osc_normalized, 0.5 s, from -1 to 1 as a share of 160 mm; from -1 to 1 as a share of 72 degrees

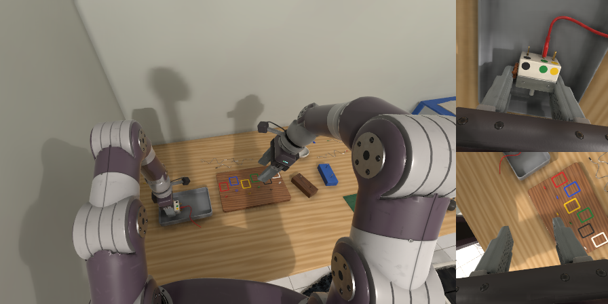R 440 -80 282, 4 43 -90, 100 -8 0, 57. L 432 266 22, 1 -2 -100, -95 -32 0, 50. Base. Camera 23 5 777, 70 4 -71, 6 -100 0

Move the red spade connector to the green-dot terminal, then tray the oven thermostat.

[0.000, 0.000, 0.000, 0.000, 0.000, 0.000, -0.21, 0.002, 0.001, 0.011, 0.000, 0.000, 0.000, -0.47, 0.000, 0.000, 0.000]
